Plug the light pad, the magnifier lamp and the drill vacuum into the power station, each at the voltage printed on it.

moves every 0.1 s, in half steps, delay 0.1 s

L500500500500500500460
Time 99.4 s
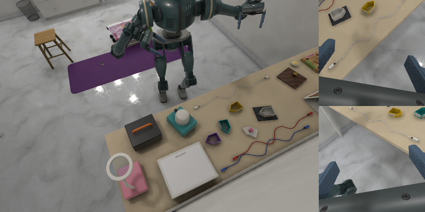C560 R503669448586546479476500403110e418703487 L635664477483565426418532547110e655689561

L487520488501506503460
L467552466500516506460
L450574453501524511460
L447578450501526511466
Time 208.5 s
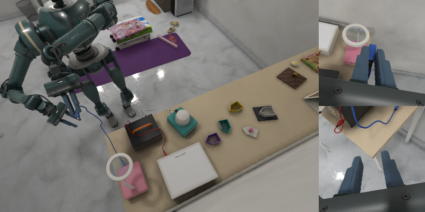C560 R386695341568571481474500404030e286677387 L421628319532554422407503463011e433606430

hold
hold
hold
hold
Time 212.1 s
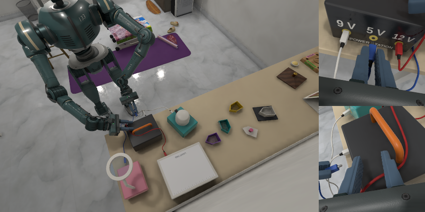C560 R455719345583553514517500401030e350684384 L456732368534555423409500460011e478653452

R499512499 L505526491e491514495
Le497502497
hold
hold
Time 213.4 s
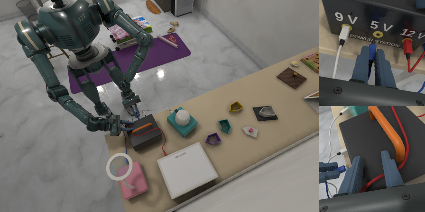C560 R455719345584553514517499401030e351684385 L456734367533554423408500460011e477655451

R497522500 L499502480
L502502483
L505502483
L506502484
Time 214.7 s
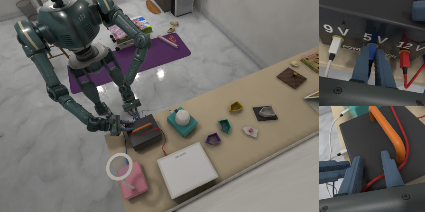C560 R455719346585551514517499401030e351684385 L457734360533555424408500460011e474656448

L501500501
L500500503497500500500
hold
hold
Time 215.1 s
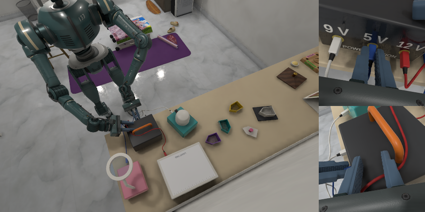C560 R455719345585551514517499401030e351684385 L457734360533554423408500460011e474656449

L499498501500500500515
hold
hold
L501502501
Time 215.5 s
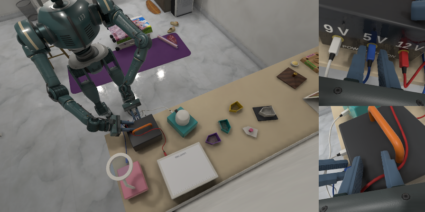C560 R455719345585551514517499401030e351684385 L457734361533554423408500461026e474656449

hold
hold
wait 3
L501504496
L501506496
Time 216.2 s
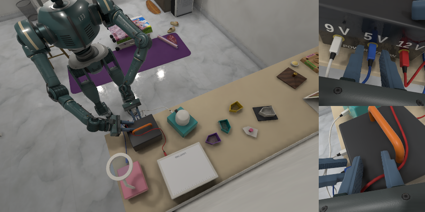C560 R455719345585551514517499401030e351684385 L457734361533554423408500460026e474656449

hold
hold
hold
R489484501502504507500 L503460500500502500504
R482452500502508513500 L507422501499504499500
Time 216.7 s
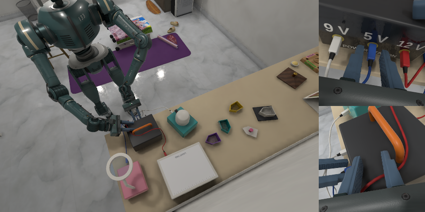C560 R454719345584553514516500401030e349684384 L457732361533554423408500461026e475654449

R470446498502514515500 L524410506493512496500
R457472500505522518500 L541424515487520497500e550448547
R449498500508526521500 L553440515483524495500e552462562
R448504499508526521500 L555446516483528495500e551478575
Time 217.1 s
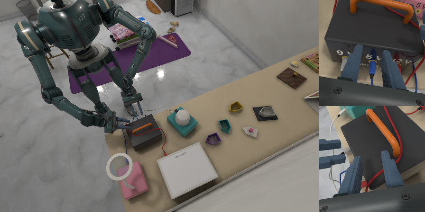C560 R446712345578563504501505400030e339685381 L464715363524547415404500472030e485643459

R448506499510526522500 L554450518483528495500
R446506500511526521500 L555448519481528497500
R448504499512526519500 L552450519480528498500
R450506499512524519500 L549456520483526498500
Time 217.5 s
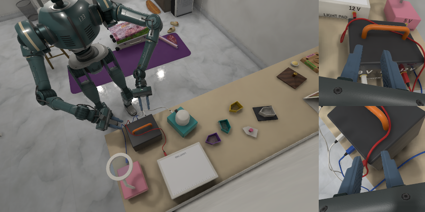C560 R436712345569572496484510402030e331685380 L474706366509537407401499490030e494643477

R467504501508516512500 L535472515489518498500
hold
hold
hold
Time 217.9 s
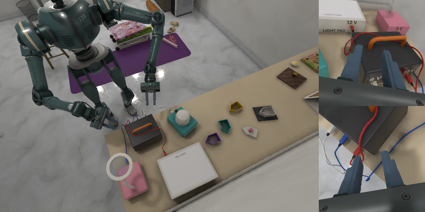C560 R431713345563577493474513404030e329685380 L480701369499530405400500501030e496646484

hold
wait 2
R503500500 L499498501
hold
hold
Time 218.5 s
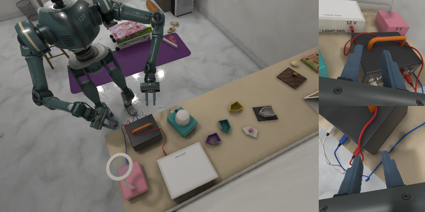C560 R431713345563577493474513404030e329685380 L480701369500530405400500500030e496646484

hold
B501501499
B503503495
B507508490
B510512485
